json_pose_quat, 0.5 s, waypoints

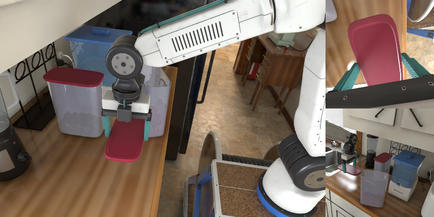R 277 -559 154, 0 -1 -100, -7 100 -1, 96. Camera 717 -443 567, -82 -5 -58, -12 99 9
{"arm": {"position": [0.277, -0.559, 0.154], "rotation": [0.001, -0.036, 0.999, -0.004], "gripper": 0.096}}

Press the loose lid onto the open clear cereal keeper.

{"arm": {"position": [0.219, -0.535, 0.248], "rotation": [0.001, -0.092, 0.996, -0.002], "gripper": 0.080}}
